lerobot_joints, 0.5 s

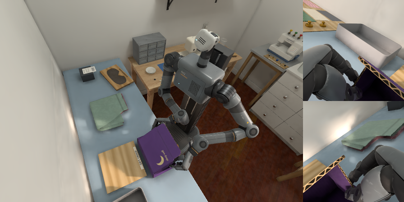R joints 12 -1 -65 98 -55 -105 151, 467 42 88, 82 17 -55, 21 -98 0, 0, tips 16 36 124, 24 56 126, 6 45 63, -14 43 57. L joints -17 56 -18 126 -10 -39 130, 534 274 89, 60 -55 -57, -68 -73 0, 0, tips 16 -36 124, 24 -55 126, 6 -45 63, -14 -43 56. Torso joints 606. Base. Camera 853 361 1046, -45 -44 -78, -75 66 6
{"right_j1.pos": 12.2, "right_j2.pos": -0.7, "right_j3.pos": -65.2, "right_j4.pos": 97.9, "right_j5.pos": -55.4, "right_j6.pos": -105.3, "right_j7.pos": 151.3, "right_grip.pos": 0, "right_thumb_x.pos": 16.0, "right_thumb_y.pos": 36.3, "right_thumb_z.pos": 124.1, "right_index_x.pos": 24.2, "right_index_y.pos": 55.8, "right_index_z.pos": 125.9, "right_middle_x.pos": 5.6, "right_middle_y.pos": 45.1, "right_middle_z.pos": 63.1, "right_ring_x.pos": -13.6, "right_ring_y.pos": 43.0, "right_ring_z.pos": 56.7, "left_j1.pos": -16.7, "left_j2.pos": 56.2, "left_j3.pos": -18.1, "left_j4.pos": 126.4, "left_j5.pos": -9.9, "left_j6.pos": -39.1, "left_j7.pos": 130.2, "left_grip.pos": 0, "left_thumb_x.pos": 15.9, "left_thumb_y.pos": -36.0, "left_thumb_z.pos": 123.8, "left_index_x.pos": 24.2, "left_index_y.pos": -55.1, "left_index_z.pos": 125.6, "left_middle_x.pos": 5.6, "left_middle_y.pos": -44.9, "left_middle_z.pos": 63.2, "left_ring_x.pos": -13.6, "left_ring_y.pos": -43.2, "left_ring_z.pos": 56.1, "t1.pos": 605.7, "forward.pos": 0.0, "left.pos": 0.0, "turn_left.pos": 0.0}

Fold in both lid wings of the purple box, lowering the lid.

{"right_j1.pos": 11.2, "right_j2.pos": 0.5, "right_j3.pos": -63.8, "right_j4.pos": 99.5, "right_j5.pos": -55.1, "right_j6.pos": -105.4, "right_j7.pos": 150.6, "right_grip.pos": 0, "right_thumb_x.pos": 19.0, "right_thumb_y.pos": 50.3, "right_thumb_z.pos": 119.1, "right_index_x.pos": 23.2, "right_index_y.pos": 37.8, "right_index_z.pos": 118.9, "right_middle_x.pos": 5.6, "right_middle_y.pos": 44.6, "right_middle_z.pos": 63.7, "right_ring_x.pos": -13.4, "right_ring_y.pos": 42.6, "right_ring_z.pos": 56.6, "left_j1.pos": -12.3, "left_j2.pos": 56.2, "left_j3.pos": -21.6, "left_j4.pos": 125.5, "left_j5.pos": -7.9, "left_j6.pos": -39.5, "left_j7.pos": 128.3, "left_grip.pos": 0, "left_thumb_x.pos": 18.9, "left_thumb_y.pos": -51.0, "left_thumb_z.pos": 118.8, "left_index_x.pos": 23.1, "left_index_y.pos": -38.6, "left_index_z.pos": 118.7, "left_middle_x.pos": 5.6, "left_middle_y.pos": -45.0, "left_middle_z.pos": 63.1, "left_ring_x.pos": -13.4, "left_ring_y.pos": -42.7, "left_ring_z.pos": 56.5, "t1.pos": 605.6, "forward.pos": -0.2, "left.pos": 0.0, "turn_left.pos": 3.5}
